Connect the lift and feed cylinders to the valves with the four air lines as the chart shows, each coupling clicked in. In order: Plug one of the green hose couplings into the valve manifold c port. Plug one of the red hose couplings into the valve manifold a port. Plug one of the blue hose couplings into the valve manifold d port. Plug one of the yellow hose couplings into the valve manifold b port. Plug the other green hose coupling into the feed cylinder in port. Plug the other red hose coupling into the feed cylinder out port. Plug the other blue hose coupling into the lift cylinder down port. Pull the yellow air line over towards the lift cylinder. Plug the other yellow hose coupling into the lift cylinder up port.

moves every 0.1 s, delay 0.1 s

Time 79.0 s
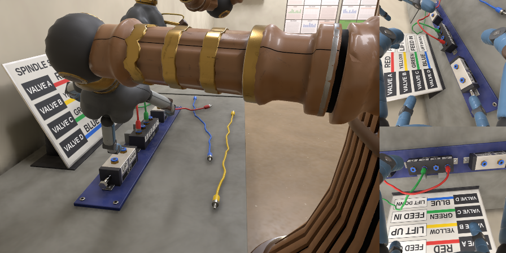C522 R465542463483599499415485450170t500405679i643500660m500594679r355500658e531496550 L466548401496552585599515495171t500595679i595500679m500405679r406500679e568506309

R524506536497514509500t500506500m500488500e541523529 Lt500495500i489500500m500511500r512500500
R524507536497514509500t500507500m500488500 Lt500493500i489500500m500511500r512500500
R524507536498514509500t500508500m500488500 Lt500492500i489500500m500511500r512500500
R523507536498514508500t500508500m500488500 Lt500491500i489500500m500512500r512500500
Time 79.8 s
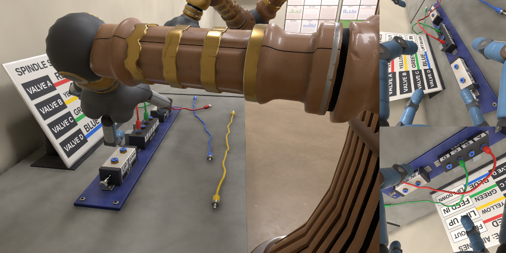C522 R485548497455589504411456493120t500424679i643500661m500564679r355500658e579517575 L466548401496552585599515495122t500576679i567500679m500434679r437500679e568507309

R523507536497514505500t500510500m500488500e546506512 Lt500489500i488500500m500512500r512500500
R523507536496514502500t500512500m500488500e543503510 Lt500489500i487500500m500512500r512500500
R522506536496514498500t500512500m500488496e536502507 Lt500488500i487500500m500513500r512500500
R521506537495515495500t500512500m500488491e530501504 Lt500487500i487500500m500513500r511500500
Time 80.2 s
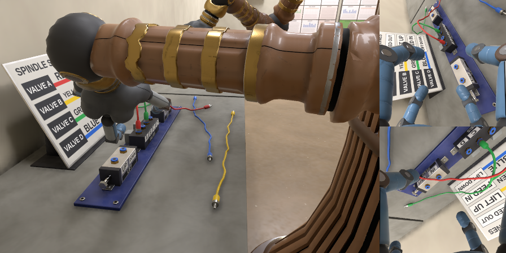C522 R494551513451587509414450514093t500437679i643500661m500549679r355500658e599518580 L466548401496552585599515495095t500563680i552500679m500448679r451500679e568506309

R521506537494514493500t500512500m500489489 Lt500487500i494500500m500506500r505500500
R521506537494514491500t500513498m500488488 Lt500486500i494500500m500506500r504500500
R522506537494514491500t500513493m500489492 Lt500496499i495500499m500505499r504500499
R522506537494514491500t500512489m500489495 L502499501t500488496i479500493m500521493r520500493
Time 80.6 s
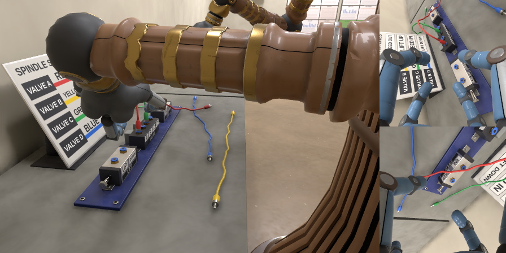C522 R504554529463592510415462537062t500453678i643500661m500534666r355500658e612519581 L466548401496552585599515495068t500546680i542500679m500458679r459500679e568506309

R521506536494514491500t500510488e516490512 L505497504499501501500t500495500i499500500m500501500r501500500
R521506536494514491500t500512490m500494499e512477525 L508495509498502503500t500491498i491500497m500509497r508500497
R521506537494514492500t500510495m500495500e512469531 L514491518497504505500t500500501i509500503m500490503r490500503
R522506538494514492500t500507498m500495500e512467530 L521488527495506507500t500501501
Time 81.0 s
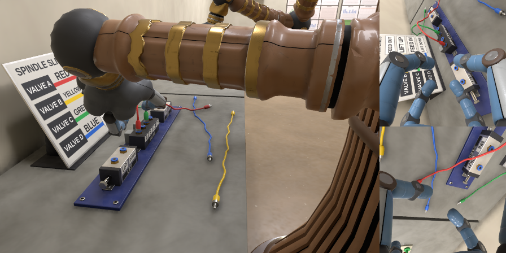C522 R513557544476597508422476558037t500468664i643500661m500525663r355500658e620510590 L468547403496553584598518493051t500538678i533500677m500468677r468500676e569506308

R521508535494513492500t500505499e510466529 L528485534494507510500
R518512532494512492500t500504500e510474520 L531482537493509511500r497500501
R514521525495509492500t500504500e506490506 L532482539493509511500
R509530517497506493500t500501499m500499499 L532482539493509511500
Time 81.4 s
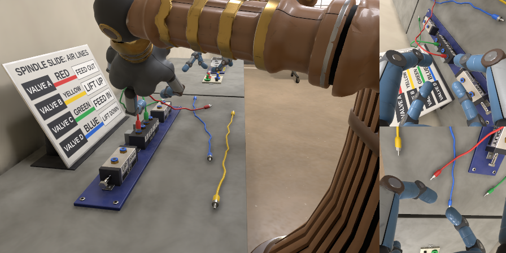C522 R522562559489599503433491573026t500475663i643500661m500521663r355500658e625500598 L480540418497561579593531479060t500540679i539500679m500460679r460500679e569503306

R505538508498503494500t500505497i501500499m500492496r503500503 L532482539493509511500
R502541503499501495500t500501500i503500497m500499500r499500500 L533482539493510511500
R501540500500500496500t500504498i501500499m500495497r503500502 L532482538493510512500
R501537499t500499501i504500496m500504502r499500499 L532482538493509512500
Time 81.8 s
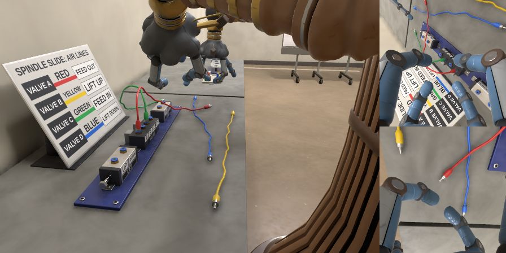C522 R524579562498600500435499576019t500479662i642500661m500517661r354500658e624505594 L493533436497569572582543463061t500540679i539500679m500460679r460500679e561501307

R501531499t500501501i505500496r498500498e496507495 L530484535494508510500e468495510
R501524500500500500500r495500496 L526486530495507508500
R501516500r495500496 L519490522496505506500
R501510499 L512493513498503504500
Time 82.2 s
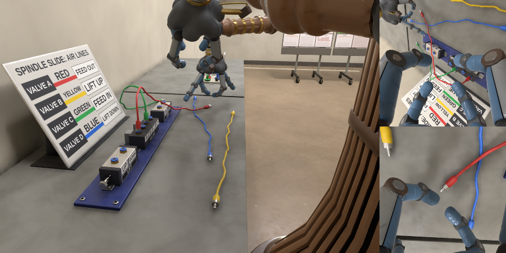C522 R524592562500600500435500576021t500479663i645500658m500520662r356500659e622507592 L505527450494575566570550449061t500540679i540500679m500460679r460500679e549499312

R501504499r499500499 L507496505499502502500
R501500499r499500499
hold
hold
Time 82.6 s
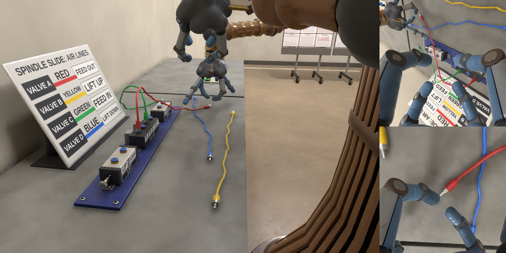C522 R524594562500600500435500576021t500480663i646500657m500520662r355500659e623508592 L507526452493576564568551447061t500540679i540500679m500460679r460500679e547499313

hold
hold
R500499499
R500499498 L501500499
hold
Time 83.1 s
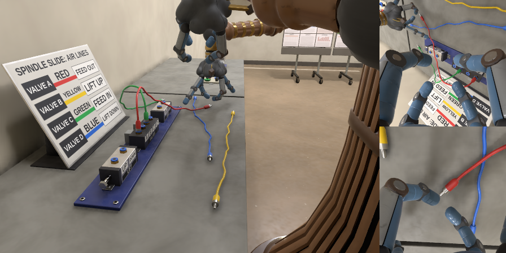C522 R524594562500600500435500576021t500480663i646500657m500520662r355500659e623508592 L507526452493576564568551447061t500540679i540500679m500460679r460500679e547499313

hold
hold
R501502499
R501506498
R501510498500499500500
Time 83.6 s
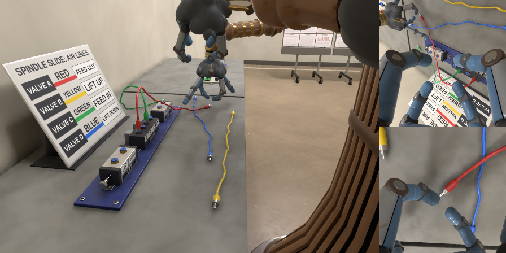C522 R524595562500600500435500576021t500480663i646500657m500520662r355500659e622509591 L507526452493576564568551447061t500540679i540500679m500460679r460500679e547499313

R501512498
R501512498
R501510499
R501507500
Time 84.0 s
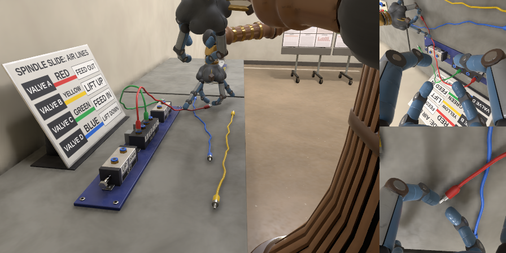C522 R523600561500600500434500576021t500480663i647500657m500520662r355500659e622510590 L507526452493576564568551447061t500540679i540500679m500460679r460500679e547499313

R501505500i499500501
hold
hold
R501499499
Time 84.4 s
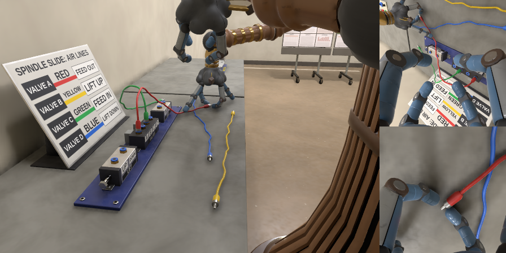C522 R523603561500600500435500576021t500480663i647500657m500520662r355500659e622511589 L507526452493576564568551447061t500540679i540500679m500460679r460500679e547499313

hold
Rt500503500m500498500
Rt500505500m500496500
hold
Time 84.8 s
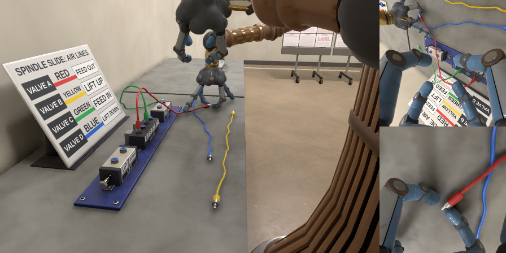C522 R524602561500600500435500576020t500480663i646500657m500520662r355500659e622511589 L507526452493576564568551447061t500540679i540500679m500460679r460500679e547499313

Rt500505500m500496500
Rt500505500m500496500
Rt500505500m500496500
Rt500502500m500500501
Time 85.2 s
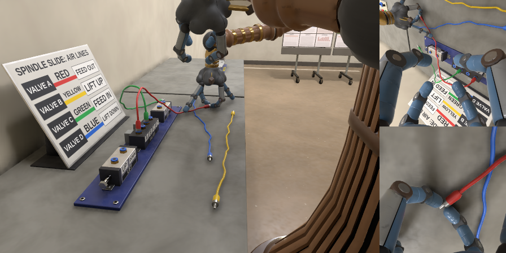C522 R524602561500600500435500576008t500487663i646500657m500515663r355500659e622511589 L507526452493576564568551447061t500540679i540500679m500460679r460500679e547499313

Rt500506495i498500502m500490493r501500500
Rt500511491i494500505m500482486r504500504
Rt500514488i492500507m500477481r507500506
Rt500511491i492500507m500483486r508500506
